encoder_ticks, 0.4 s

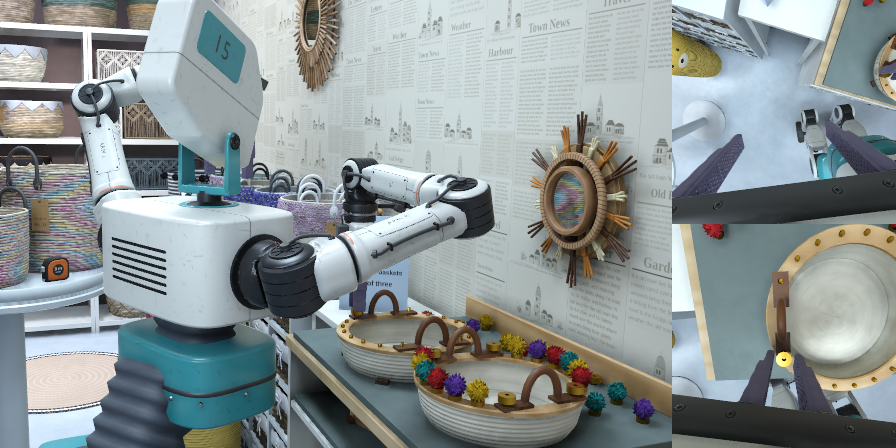R joints 109 23 -88 103 -71 95 -64, 390 -49 912, 0 1 -100, -57 -82 0, 31. L joints -3 143 36 88 -33 110 -151, 327 296 1156, 0 0 -100, 0 -100 0, 128. Torso joints 216. Base. Camera -646 -1027 1274, 70 70 -14, 71 -70 2
3286,2306,1051,3219,1244,3130,1324,31,2014,3676,2462,3044,1670,3303,324,128,216,0,0,2048

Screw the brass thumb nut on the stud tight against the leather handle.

3285,2307,1046,3222,1243,3124,1258,0,2014,3676,2462,3043,1670,3303,324,128,216,0,0,2048
